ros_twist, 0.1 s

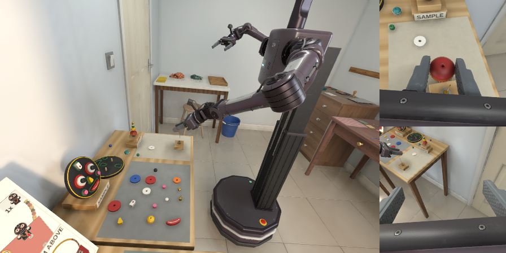R 354 -431 488, 63 61 -47, 70 -71 2, 110. L 561 180 124, 77 -13 -62, -17 -99 0, 34. Base. Camera 469 969 566, 3 -88 -47, -99 -8 9

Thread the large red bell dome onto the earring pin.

right_twist: {linear: {x: 0.000, y: 0.000, z: 0.000}, angular: {x: 0.00, y: 0.00, z: 0.00}}
right_gripper: {position: 0.110}
left_twist: {linear: {x: -0.007, y: -0.010, z: 0.001}, angular: {x: 0.00, y: 0.00, z: 0.00}}
left_gripper: {position: 0.000}
cmd_vel: {linear: {x: 0.000, y: 0.000}, angular: {z: 0.00}}
